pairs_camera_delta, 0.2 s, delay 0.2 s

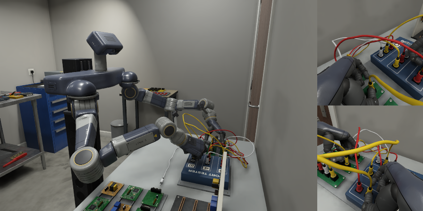R 160 217 922, 10 69 72, 99 2 -15, 8, tips 18 31 106, 18 63 108, 6 43 70, -10 40 62, -21 39 56. L 261 203 1017, -36 92 -16, -73 -17 66, 11, tips 17 -29 106, 17 -67 108, 7 -44 74, -10 -40 72, -22 -39 60. Base. Camera 508, 0 -97 -26

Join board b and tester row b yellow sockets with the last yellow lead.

R: position x=+0 y=-12 z=-7 rotation rx=-25.5 ry=-14.2 rz=-2.7 grip=+1 thumb thumb_x=+0 thumb_y=-1 thumb_z=+0 index index_x=+0 index_y=+0 index_z=+0 middle middle_x=+0 middle_y=+0 middle_z=+4 ring ring_x=+0 ring_y=+0 ring_z=+4 little little_x=+0 little_y=+0 little_z=+2 | L: position x=+2 y=-13 z=+0 rotation rx=+17.6 ry=+9.7 rz=-16.3 grip=-2 thumb thumb_x=+0 thumb_y=-1 thumb_z=+0 index index_x=+0 index_y=+3 index_z=+1 middle middle_x=+0 middle_y=+0 middle_z=+0 ring ring_x=+0 ring_y=+0 ring_z=-5 little little_x=+0 little_y=+0 little_z=+0 | base forward=+0 left=+0 turn_left=+0.0
